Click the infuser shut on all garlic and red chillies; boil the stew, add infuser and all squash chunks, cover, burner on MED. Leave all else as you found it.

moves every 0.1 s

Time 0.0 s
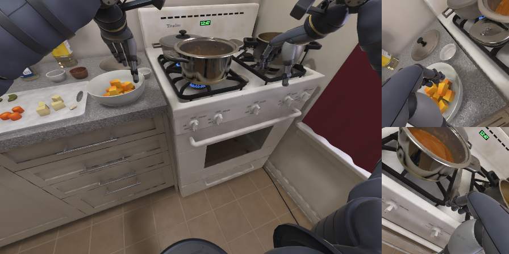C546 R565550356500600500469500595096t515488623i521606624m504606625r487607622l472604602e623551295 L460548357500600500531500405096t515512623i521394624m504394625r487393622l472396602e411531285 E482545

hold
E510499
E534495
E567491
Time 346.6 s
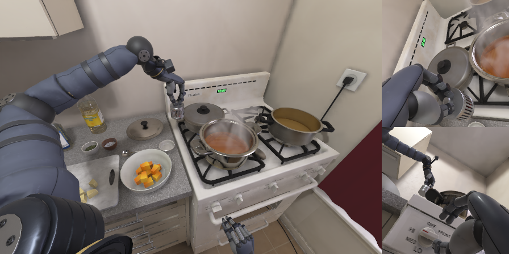C538 R537663302454499589502400500035t515522625i523572625m506572625r490540566l479539560e585631214 L489570377500600500431500427007t515461624i524441625m507438625r490457556l478458551e405547322 E532538

hold
hold
hold
hold
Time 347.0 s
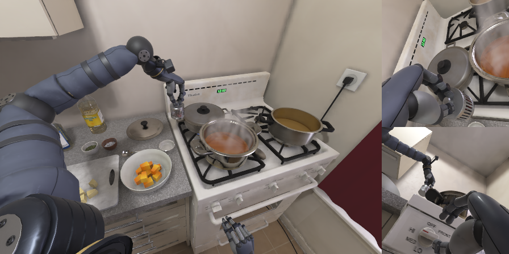C538 R537663302454499589502400500035t515522625i523572625m506572625r490540566l479539560e585631214 L489570377500600500431500427007t515461624i524441625m507438625r490457556l478458551e405547322 E532538

hold
hold
hold
hold
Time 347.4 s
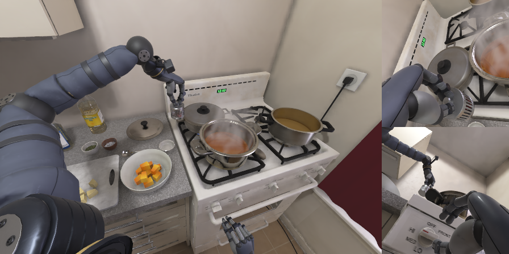C538 R537663302454499589502400500035t515522625i523572625m506572625r490540566l479539560e585631214 L489570377500600500431500427007t515461624i524441625m507438625r490457556l478458551e405547322 E532538

Lt502481493m499510496
hold
hold
hold
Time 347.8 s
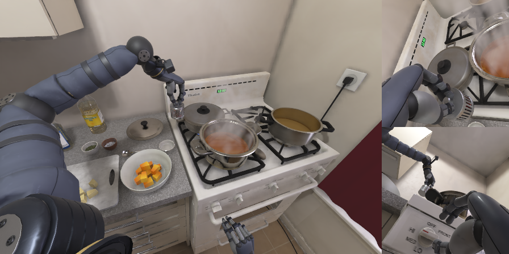C538 R537663302454499589502400500035t515522625i523572625m506572625r490540566l479539560e585631214 L489570377500600500431500427007t515460624i523441625m506437625r490457556l478458551e405547322 E532538

hold
hold
hold
hold
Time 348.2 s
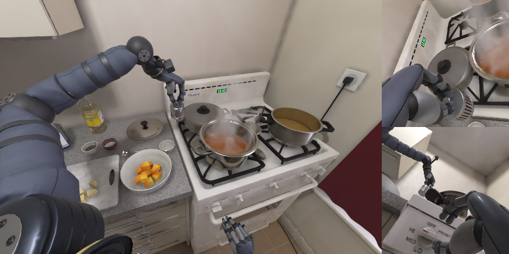C538 R537663302454499589502400500035t515522625i523572625m506572625r490540566l479539560e585631214 L489570377500600500431500427007t515460624i523441625m506437625r490457556l478458551e405547322 E532538

hold
hold
hold
hold
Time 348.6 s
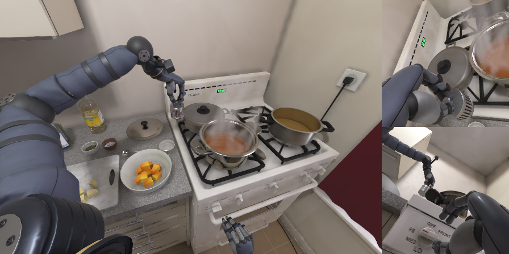C538 R537663302454499589502400500035t515522625i523572625m506572625r490540566l479539560e585631214 L489570377500600500431500427007t515460624i523441625m506437625r490457556l478458551e405547322 E532538

hold
hold
hold
hold
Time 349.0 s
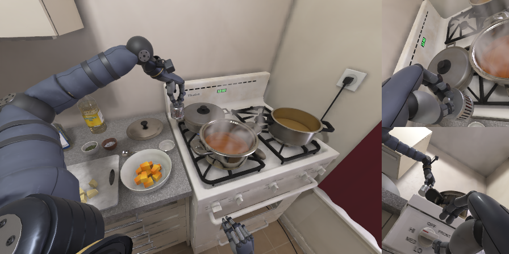C538 R537663302454499589502400500035t515522625i523572625m506572625r490540566l479539560e585631214 L489570377500600500431500427007t515460624i523441625m506437625r490457556l478458551e405547322 E532538

hold
hold
hold
Lt501481492i498510496
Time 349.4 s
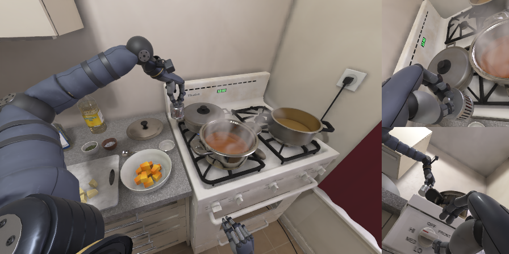C538 R537663302454499589502400500035t515522625i523572625m506572625r490540566l479539560e585631214 L489570377500600500431500427007t515460624i523441625m506437625r490457556l478458551e405547322 E532538

hold
hold
hold
hold
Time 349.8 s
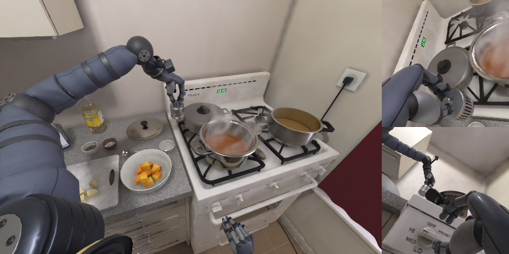C538 R537663302454499589502400500035t515522625i523572625m506572625r490540566l479539560e585631214 L489570377500600500431500427006t514460624i523441625m506437625r490457556l478458551e405547322 E532538

hold
hold
hold
hold
